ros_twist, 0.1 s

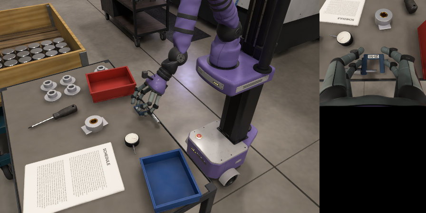R 592 103 903, 70 0 -71, 0 -100 0, 38, tips 18 -27 146, 18 27 146, -18 36 148, -18 -36 148. Camera 908 806 1555, -38 -66 -65, -86 50 0

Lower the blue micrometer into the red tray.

twist: {linear: {x: -0.006, y: -0.001, z: 0.010}, angular: {x: 0.00, y: 0.00, z: 0.00}}
gripper: {position: 0.038}
thumb: {thumb_x: 0.000, thumb_y: 0.000, thumb_z: 0.000}
index: {index_x: 0.000, index_y: 0.000, index_z: 0.000}
middle: {middle_x: 0.000, middle_y: -0.020, middle_z: -0.010}
ring: {ring_x: 0.000, ring_y: 0.010, ring_z: -0.010}
